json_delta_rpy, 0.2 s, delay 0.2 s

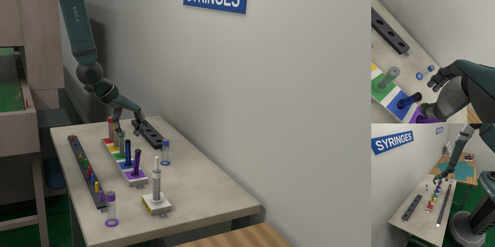R 502 -162 139, -1 -7 -100, 96 -28 1, 36, tips 15 21 124, 24 72 125, 6 73 125. Base. Camera -145 -1120 597, 64 69 -34, 74 -67 3

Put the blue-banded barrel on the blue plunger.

{"arm": {"position": {"x": -7.2, "y": -27.1, "z": -2.1}, "rotation": {"roll": 1.5, "pitch": -0.5, "yaw": -5.2}}}
